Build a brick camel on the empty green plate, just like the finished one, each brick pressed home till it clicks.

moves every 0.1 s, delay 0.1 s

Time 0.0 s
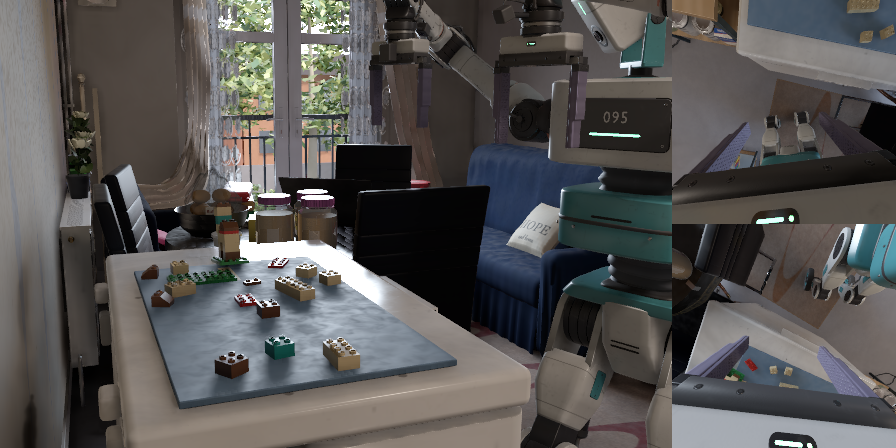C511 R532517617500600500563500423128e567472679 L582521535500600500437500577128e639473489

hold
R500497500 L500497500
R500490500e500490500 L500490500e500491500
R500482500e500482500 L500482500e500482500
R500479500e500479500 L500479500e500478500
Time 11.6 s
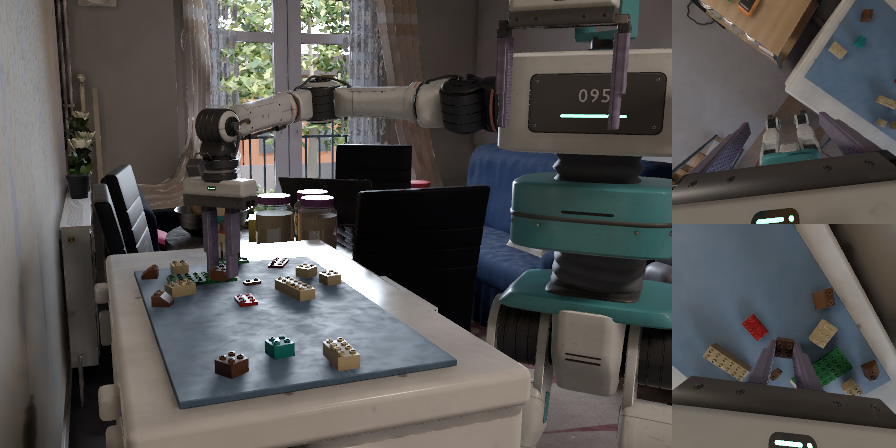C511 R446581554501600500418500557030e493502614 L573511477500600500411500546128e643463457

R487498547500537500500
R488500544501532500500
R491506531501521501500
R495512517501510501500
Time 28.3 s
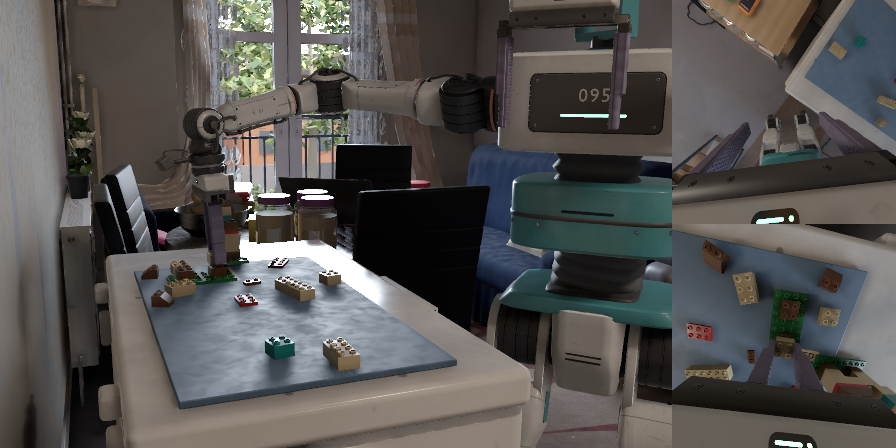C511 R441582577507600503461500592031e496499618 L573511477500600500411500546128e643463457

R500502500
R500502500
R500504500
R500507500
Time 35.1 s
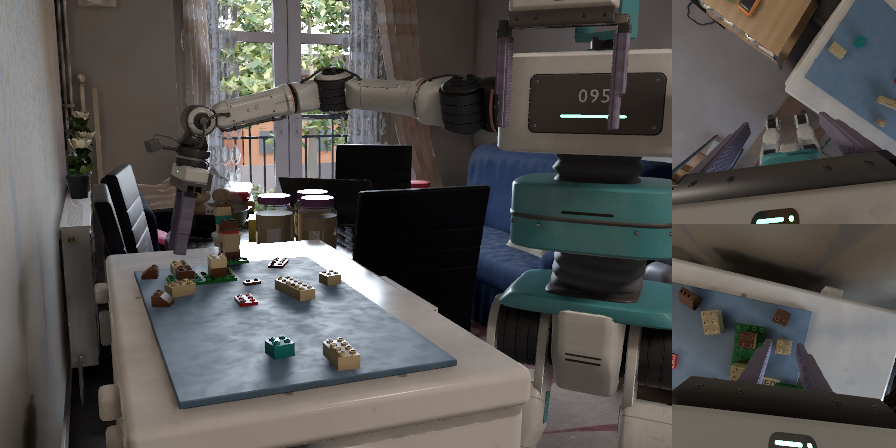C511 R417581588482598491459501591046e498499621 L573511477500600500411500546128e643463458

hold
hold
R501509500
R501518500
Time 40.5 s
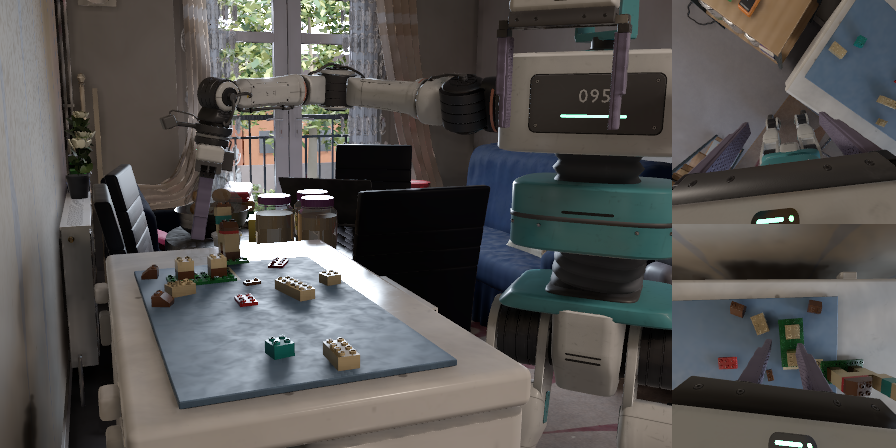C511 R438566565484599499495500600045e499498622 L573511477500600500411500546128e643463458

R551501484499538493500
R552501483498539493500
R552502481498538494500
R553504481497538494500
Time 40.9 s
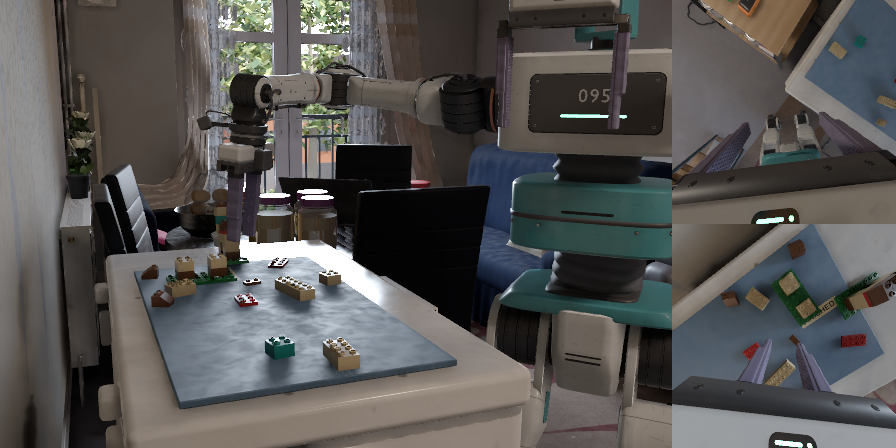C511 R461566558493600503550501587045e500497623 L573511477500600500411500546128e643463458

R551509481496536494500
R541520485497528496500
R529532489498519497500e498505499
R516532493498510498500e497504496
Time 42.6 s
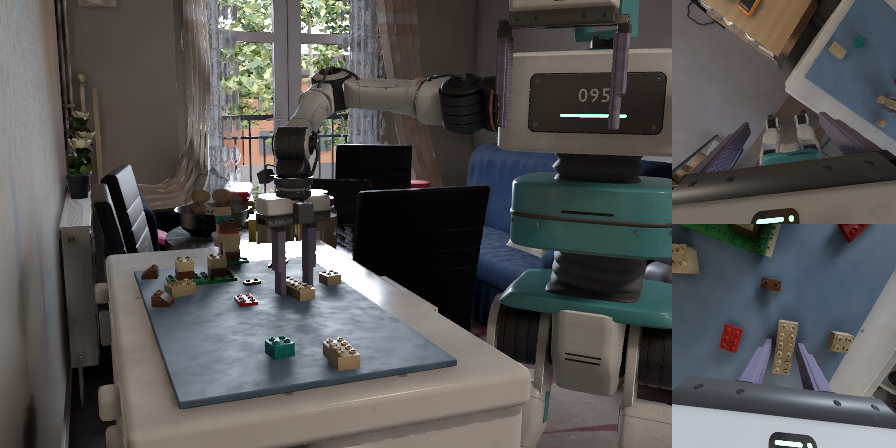C511 R480590551500600500583500555045e497498620 L573511477500600500411500546128e643463457

hold
hold
R500498500
R499488500500499500500
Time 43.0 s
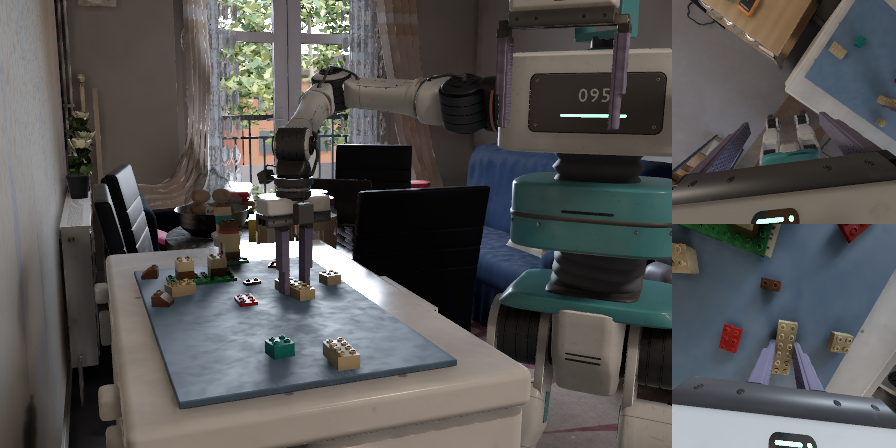C511 R480590551500600500583500555031e497498620 L573511477500600500411500546128e643463457

R496477502500497500500
R486469507500488500500
R474468512500477500500
R464477517500469500500
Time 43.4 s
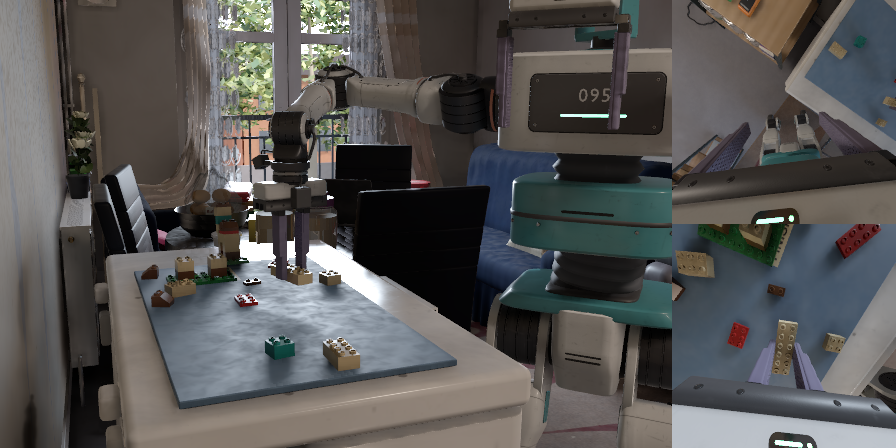C511 R476579553500600500575501566031e500496623 L573511477500600500411500546128e643463457

R458489520500464500500
R456494521500461500500e498504498
R456495521501460501500e496506496
R456496521500461501500e494504493
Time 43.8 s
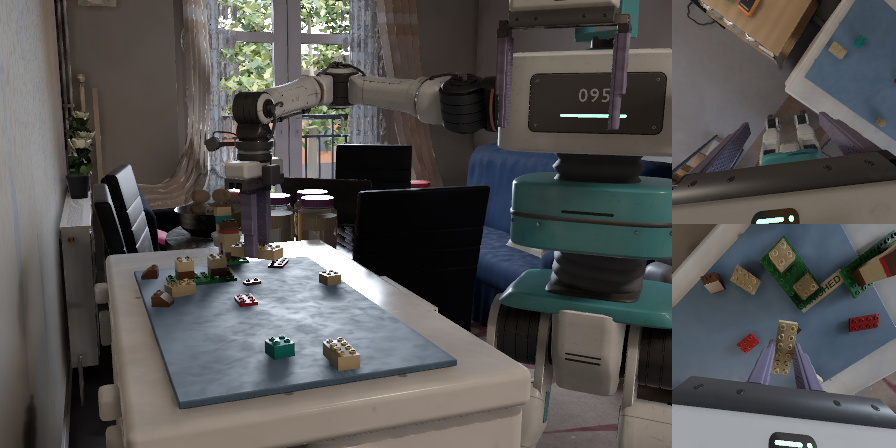C511 R458573561501600499530500595031e500497623 L573512477500600500411500546128e643463457

R456496521500461501500e493506492
R457496521500463501500
R461498519500468501500
R473506513501479501500
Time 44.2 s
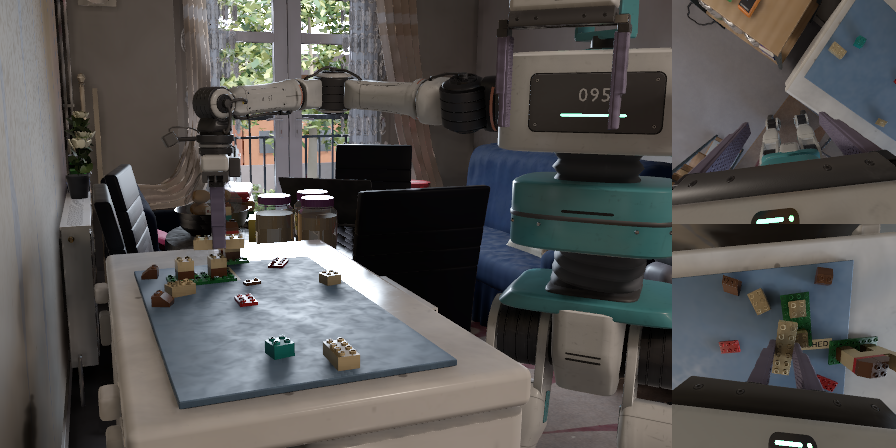C511 R439572571501600499475501597031e496500618 L573511477500600500411500546128e643463457

R485512507501489501500
R493512503
R498508500500499501500
hold
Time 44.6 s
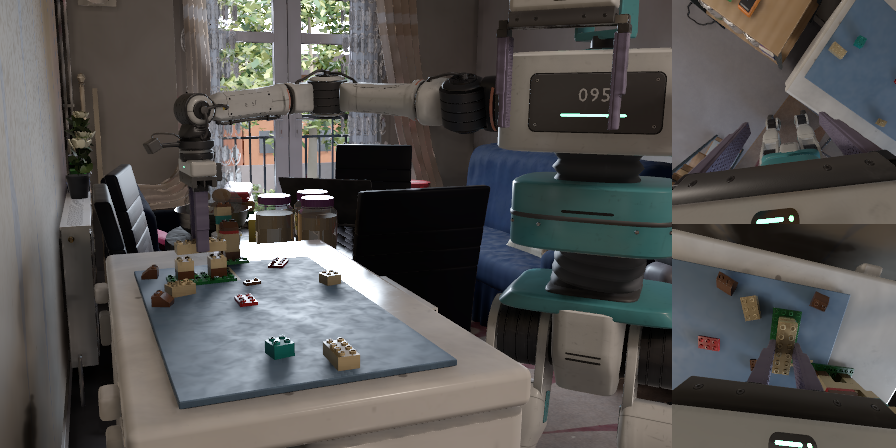C511 R433576574501600500461500592031e494501616 L573511477500600500411500546128e643463457

hold
hold
R500501500
R500503500
R500503500500499500500
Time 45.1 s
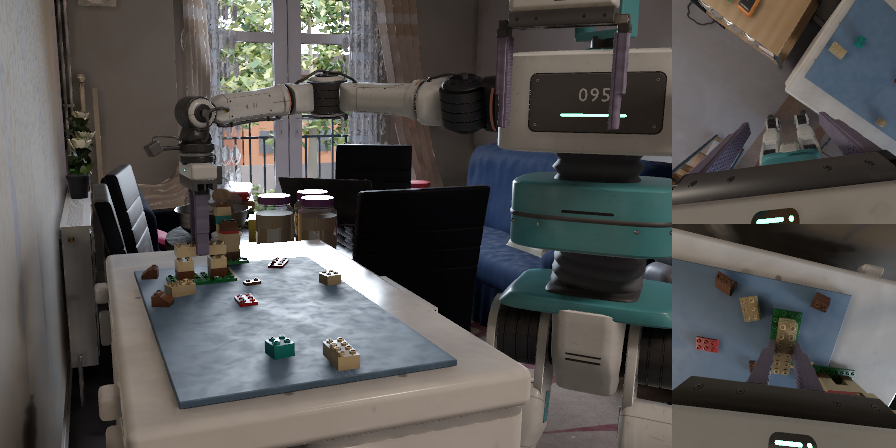C511 R433577574500600500461500592031e494501616 L573511477500600500411500546128e643463457

R500502499
R500502499
R500502500
R500504500
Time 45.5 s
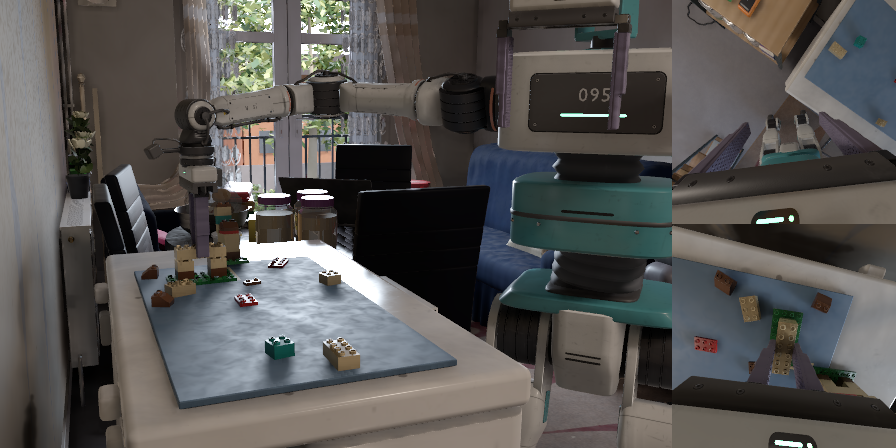C511 R433577574500600500460500592031e494501616 L573511477500600500411500546128e643463457

R500506500
R500508500
R500511500
R500513500
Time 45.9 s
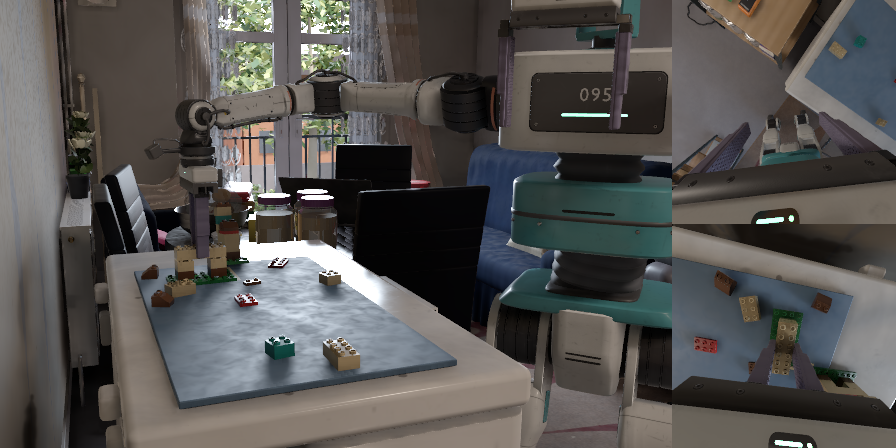C511 R433578574499600500460500592031e494501616 L573511477500600500411500546128e643463457

R500514500
R500513500
hold
hold
R500506500
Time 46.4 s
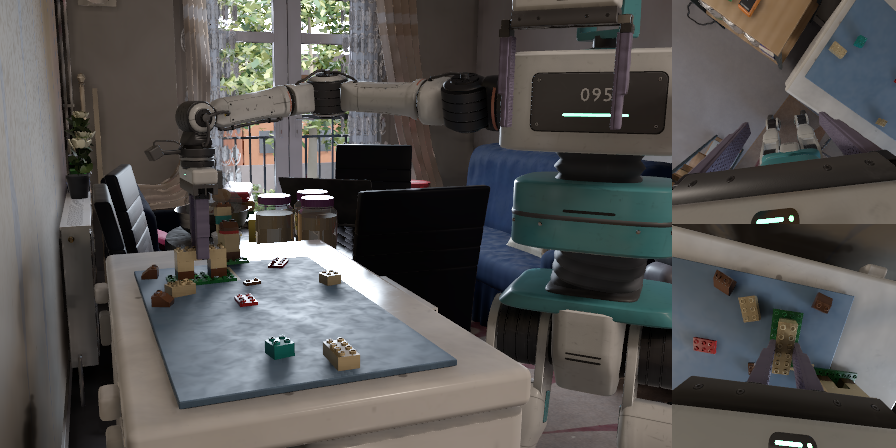C511 R433578573500600500460500592031e494501615 L573511477500600500411500546128e643463457

R500501500500500499515
R500500500
hold
hold
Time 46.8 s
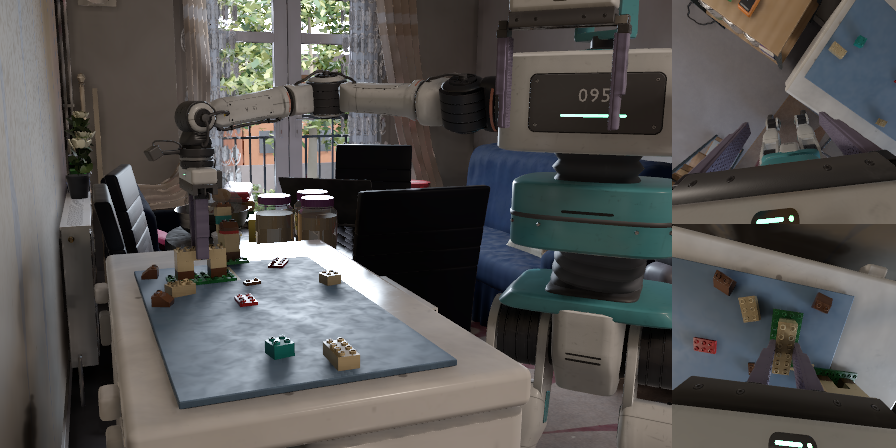C511 R433578573500600500460500592031e494501616 L573511477500600500411500546128e643463457

hold
hold
hold
hold
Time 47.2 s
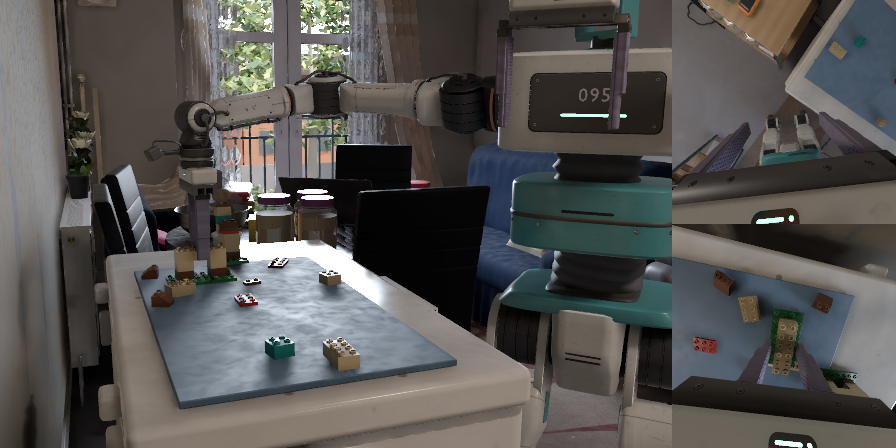C511 R433578573500600500460501592046e494501615 L573511477500600500411500546128e643463457

R500498500
R501486501
R503473503500497500500
R516472514501486499500
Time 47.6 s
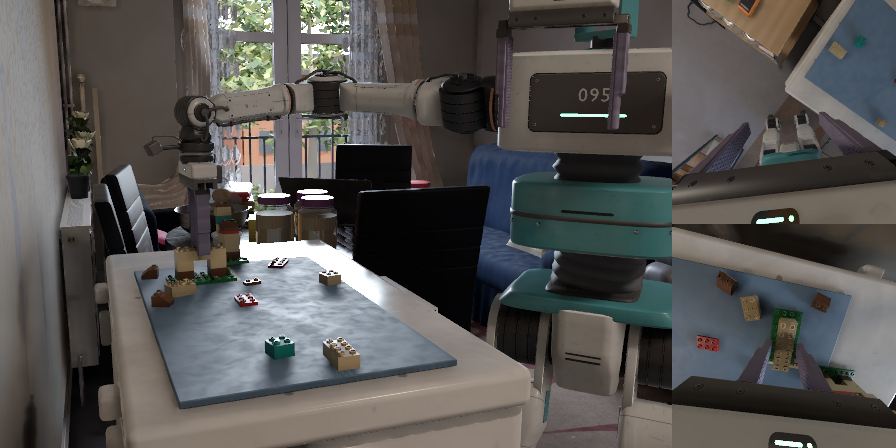C511 R433572574500600500458501591046e495500617 L573511477500600500411500546128e643463457

R531477527502474497500
R541487537503465496500e529486533
R546496542504461496500e535486535
R548501544505459496500e539487534
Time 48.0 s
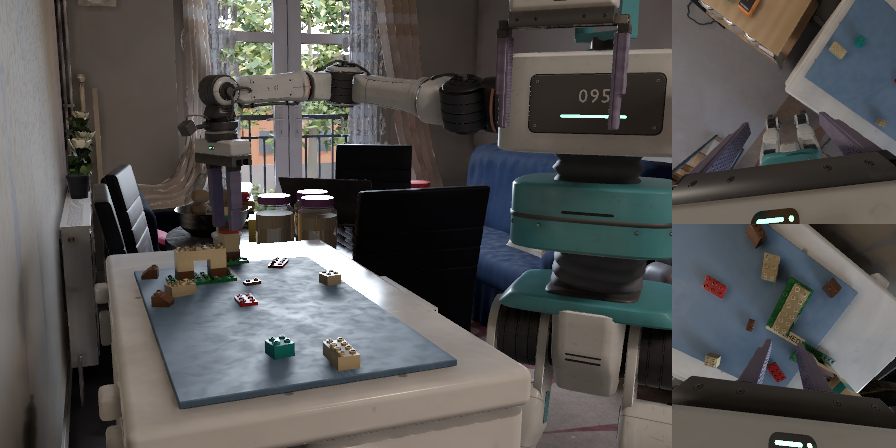C511 R450566589503600505421499561046e507494630 L573511477500600500411500546128e643464458

R546505542505461496500e540488530
R538518535504469497500e534492522
R528531526503478498500e524496514
R516534515502488499500e510501506
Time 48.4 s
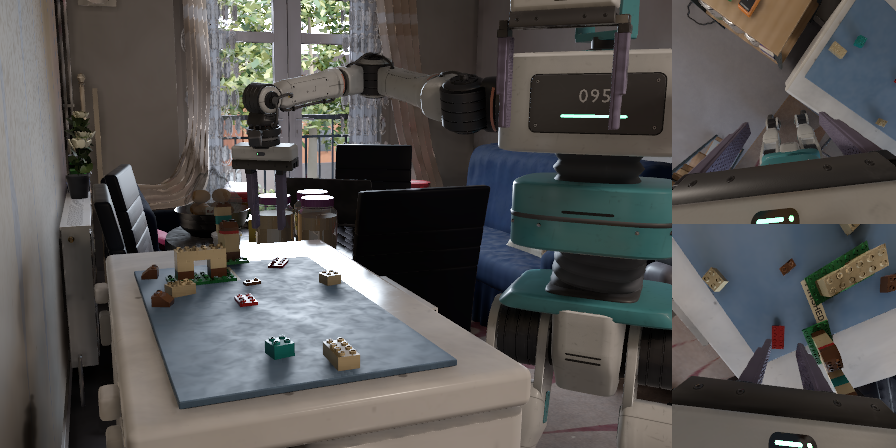C511 R466573604502599513401500517046e522490641 L573511477500600500411500546128e643464458

R506528506501496499500
R502516501
R500505500500500500500
hold
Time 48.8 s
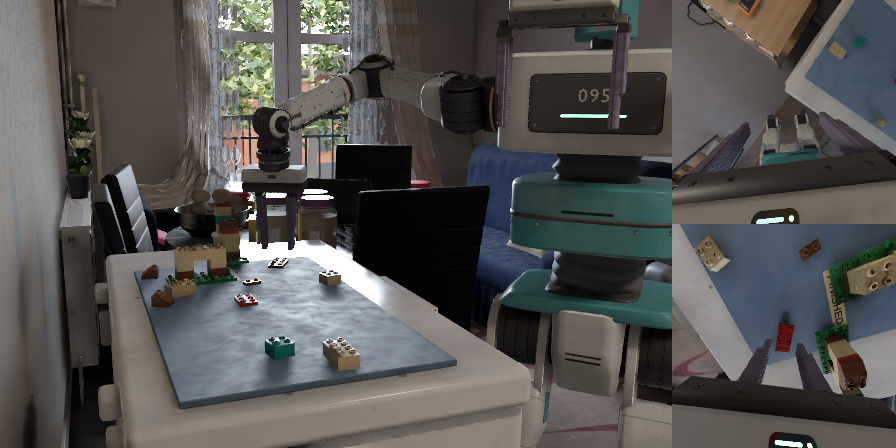C511 R468581605502599514401500513046e522491641 L573511477500600500411500546128e643463458

R500500500
R500502500
R500510500
R500518500
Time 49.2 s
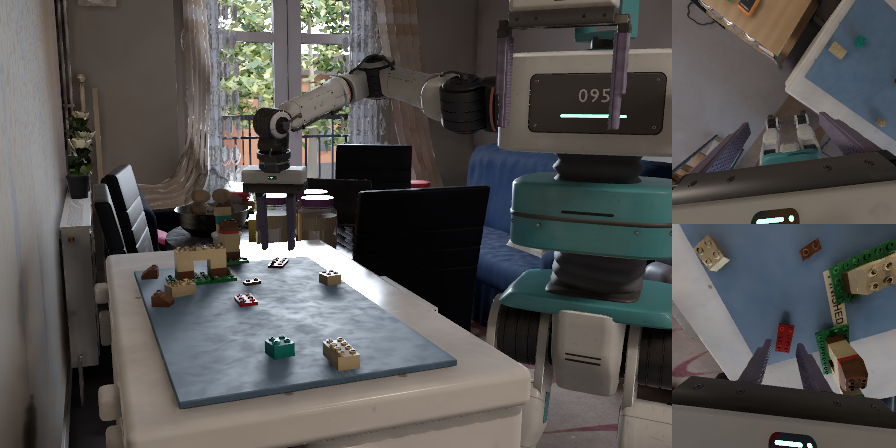C511 R468583605502599514401500513046e522491641 L573511477500600500411500546128e643463457

R500520500
R500516500500500500476
R500509500
hold
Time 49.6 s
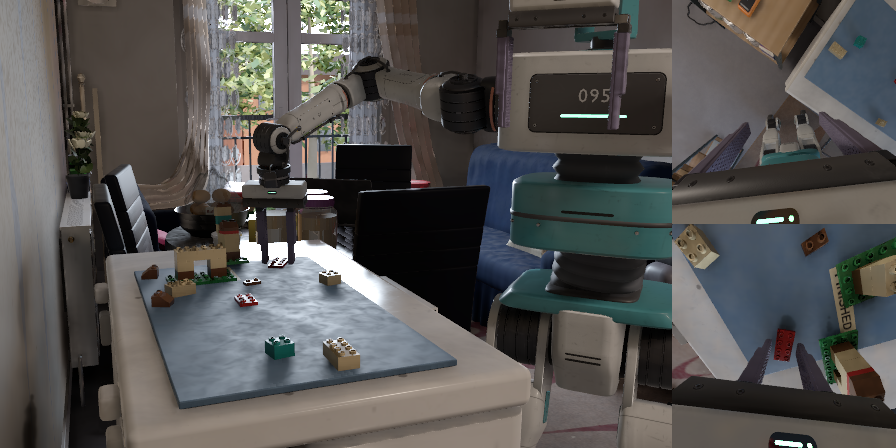C511 R468590605502599514401500513037e520492639 L573511477500600500411500546128e643463457

hold
hold
hold
R500497500
R499485500500501500500e505500503
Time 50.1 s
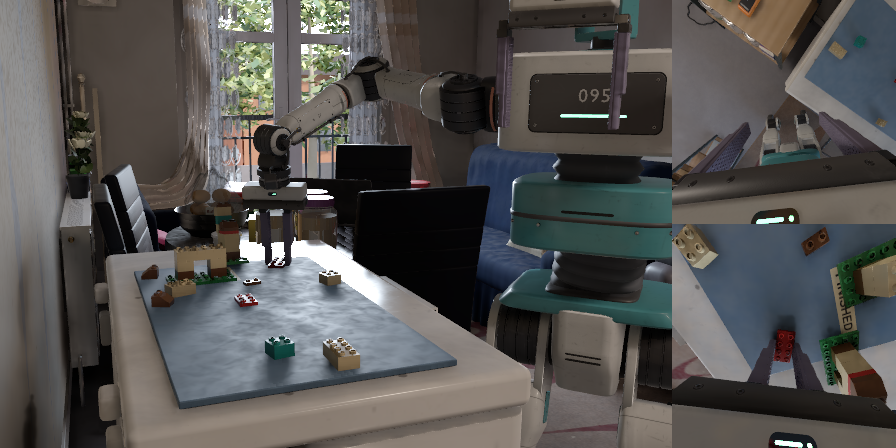C511 R468589605502599514401500513031e520492640 L573511477500600500411500546128e643463457

R498470498500502500500e506499503
R491457491500507500500e499498499
R482452484500515500500
R468465473500525499500
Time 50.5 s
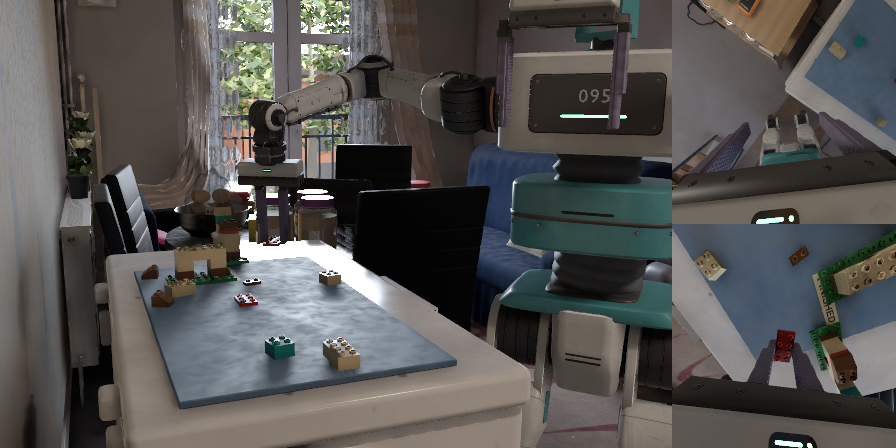C511 R464572602503599513403500525031e519491639 L573511477500600500411500546128e643463458

R457483463500534499500
R451495457501538500500
R450498457501538501500
R452498458500537501500
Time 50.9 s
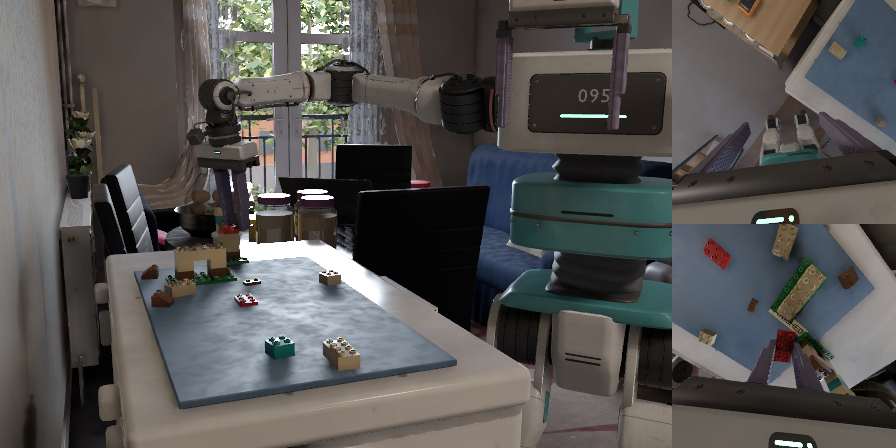C511 R444567585511599510430501571031e498497621 L572511477500600500411500546128e643463458

R456500462500533501500
R469508473501522501500
R482514484501511502500
R491512493500505502500
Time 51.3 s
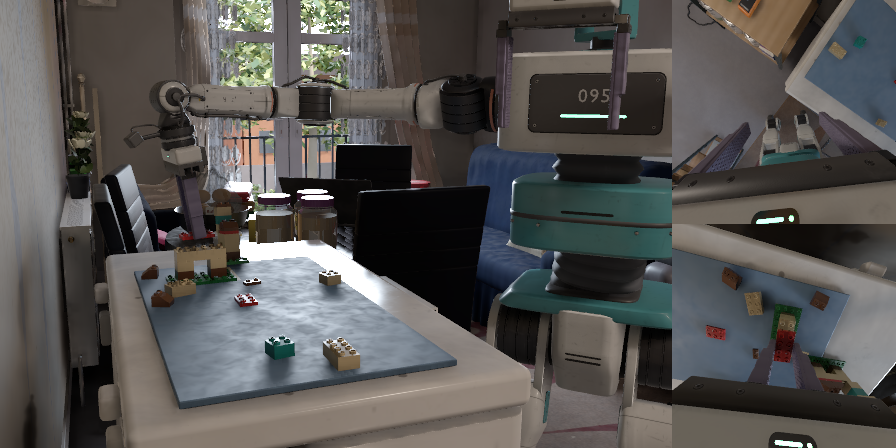C511 R430570572514599506459501591031e488506603 L572511476500600500411500546128e643463457

R497507499
R499504500
hold
hold
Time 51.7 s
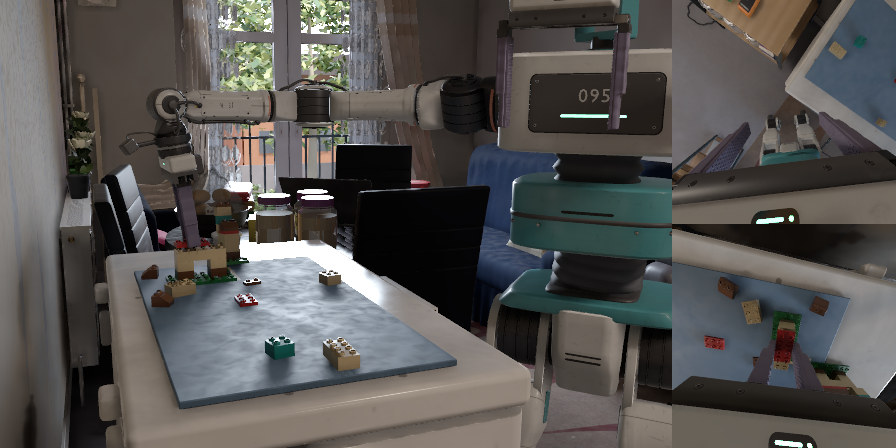C511 R429572572513599505460501592031e488506602 L573511477500600500411500546128e643463458

hold
R500501501500499500500
R500502501
R500502500
R500502500
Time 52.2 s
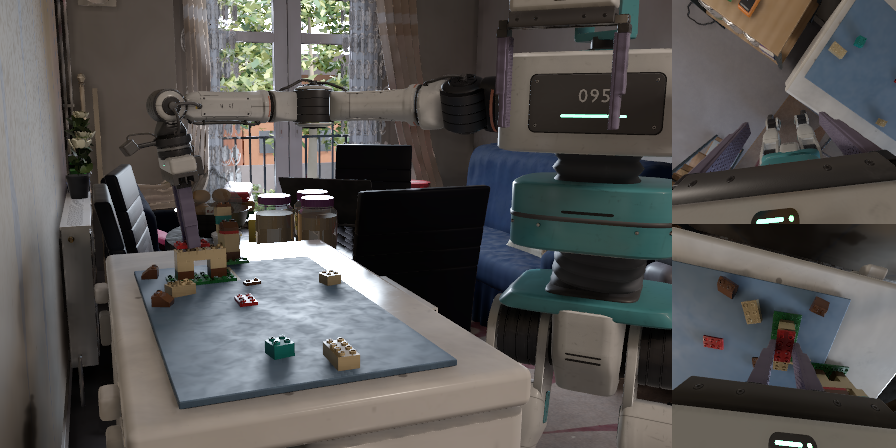C511 R429572572513599505459501591031e488506603 L573511477500600500411500546128e643463457

R500502500
R500503500
R500504500
R500506500
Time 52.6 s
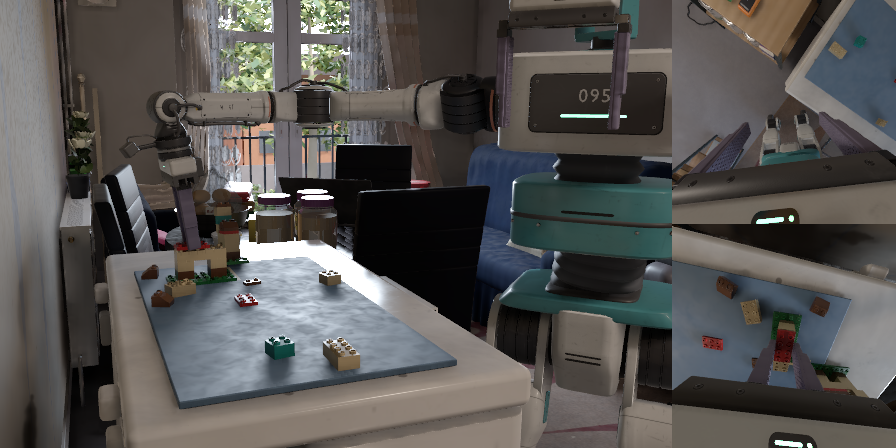C511 R429573572513599505460500591031e488506603 L573511477500600500411500546128e643463457

R500508500
R500510500
R500513500
R500514500
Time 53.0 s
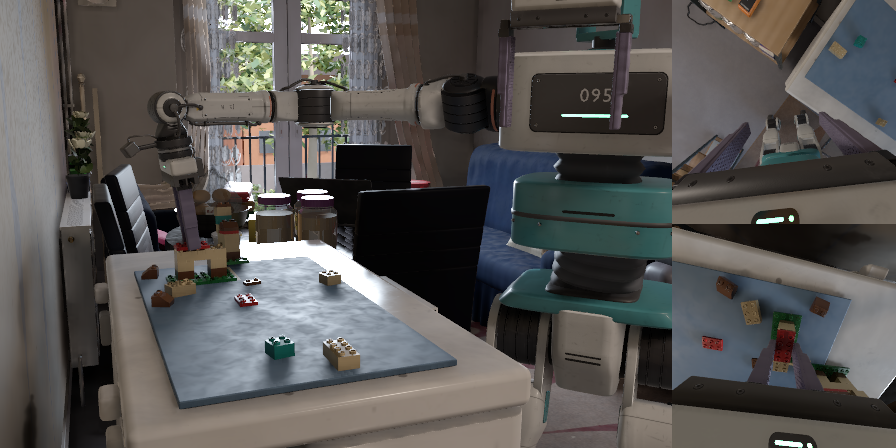C511 R429574572512599505460501591031e488506603 L573511477500600500411500546128e643463457

R500512500
R500512500
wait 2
R500506500
R500501500501500499515
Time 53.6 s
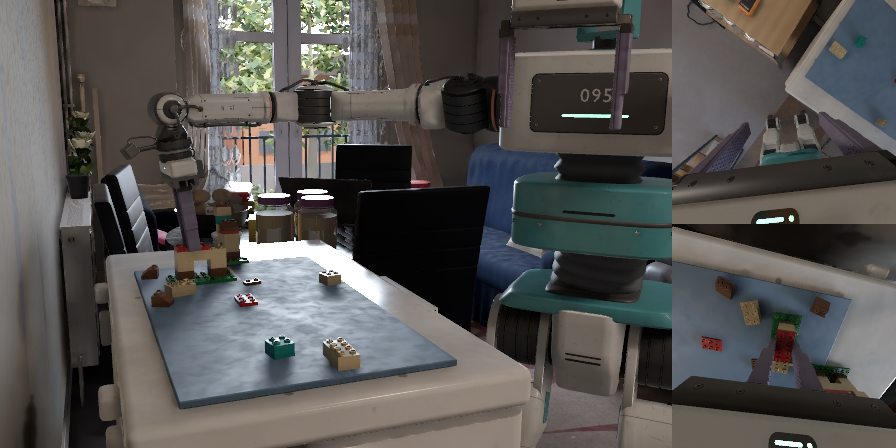C511 R429574572512599505460500591031e488507602 L573512477500600500411500546128e643463457

R500500500
R500500500500500500500
hold
hold
